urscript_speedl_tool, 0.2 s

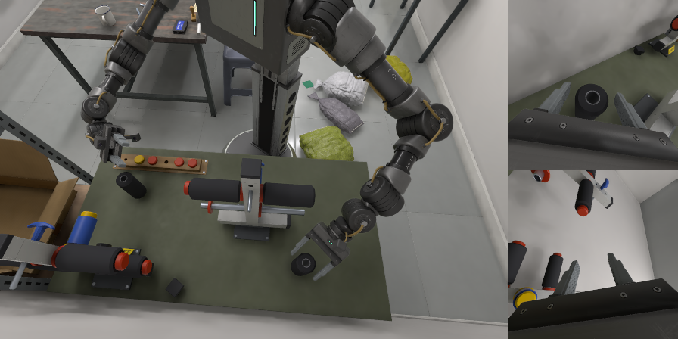R -377 591 351, 68 -39 -62, 28 -64 71, 52. L 151 754 74, -62 57 -53, -65 0 76, 81. Base. Camera 884, 0 89 45, 100 0 0

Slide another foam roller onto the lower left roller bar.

speedl(in_tool([0.000, 0.000, 0.000, 0.00, 0.00, 0.00]), a=5) # right
rq_move(134) # right
speedl(in_tool([-0.078, -0.002, 0.057, 0.00, 0.00, 0.00]), a=5) # left
rq_move(68) # left
set_base([0.000, 0.000, 0.00])
